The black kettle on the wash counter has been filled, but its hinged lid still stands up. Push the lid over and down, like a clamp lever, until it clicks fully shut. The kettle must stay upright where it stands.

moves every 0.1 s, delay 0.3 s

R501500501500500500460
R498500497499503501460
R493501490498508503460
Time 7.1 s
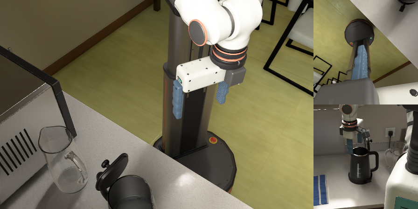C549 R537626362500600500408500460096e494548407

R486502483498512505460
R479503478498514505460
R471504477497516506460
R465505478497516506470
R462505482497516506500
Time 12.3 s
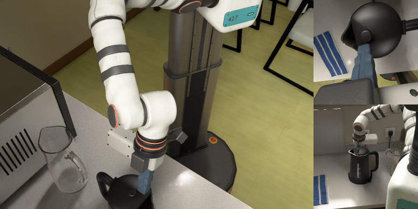C549 R495661325487595471417506556000e479576392

R502483505
R504469512500500500540
R506464517500500500540
R505465518500500501540
R503470515500500501540
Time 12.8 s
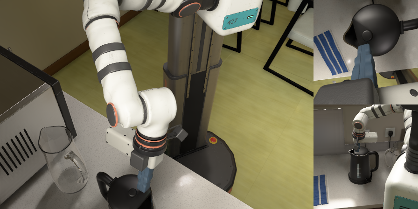C549 R495656326487595472417505556000e476576395

R502476512500500500540
R502482510500500500540
R502488508
R502493505
hold
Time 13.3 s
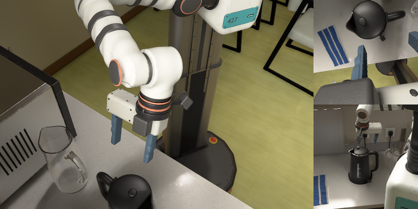C549 R497640334487595471417505556088e469578403

hold
hold
hold
hold
hold
hold
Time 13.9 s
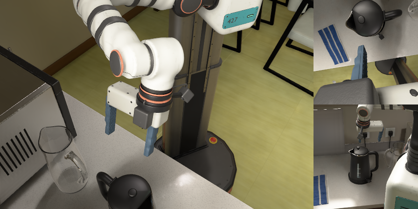C549 R497637335486595471417505556096e467579405

hold
hold
hold
hold
hold
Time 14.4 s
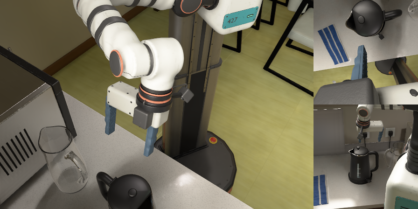C549 R497637335486595471417505556096e467579405

hold
hold
hold
hold
hold
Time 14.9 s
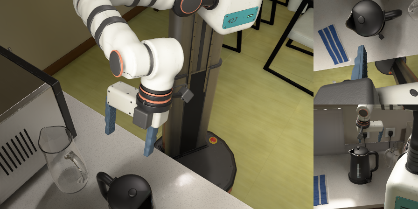C549 R497637335486595471417505556096e467579405

done
